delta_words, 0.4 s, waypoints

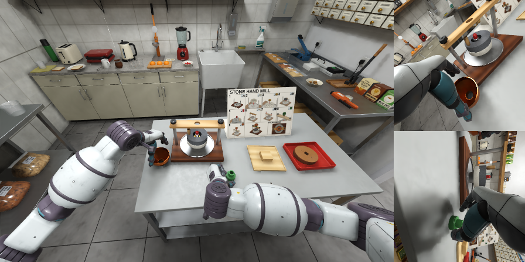R 143 651 363, 66 66 36, -49 1 87, 41, tips 21 16 153, 21 100 155, 9 54 93. L -193 584 459, 0 100 0, -30 0 -95, 119, tips 22 12 152, 34 -127 155, 9 -128 155. Base. Head 1 44. Camera 689, 0 69 72, 100 0 0

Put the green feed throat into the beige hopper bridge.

R right 20 down 24 away 11 open 1t500500500i501500500m499500500 L right 0 open 1t500500500i500498500m500500500 B500500500
